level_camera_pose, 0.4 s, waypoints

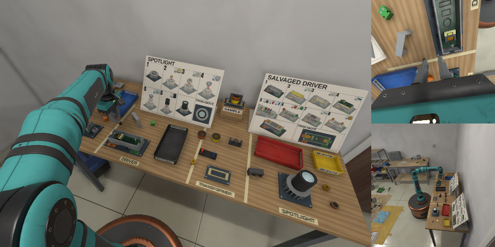R -319 575 574, 0 100 -1, -32 -1 -95, 25. Base. Camera 674, 2 73 69, 100 -2 0
R420644393500600499468499405025 B500500500

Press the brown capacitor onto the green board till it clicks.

R416654406500600500468500405025
